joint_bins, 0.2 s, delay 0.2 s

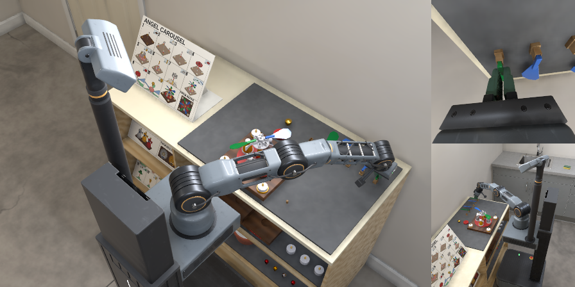R joints 32 76 33 16 51 -40, 680 -341 53, 40 0 -92, -1 100 -1, 7. Torso joints 495. Base. Camera -457 -639 1421, 46 46 -76, 69 -72 -2

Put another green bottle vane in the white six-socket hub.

125 100 172 125 109 141 16 128 128 128 128
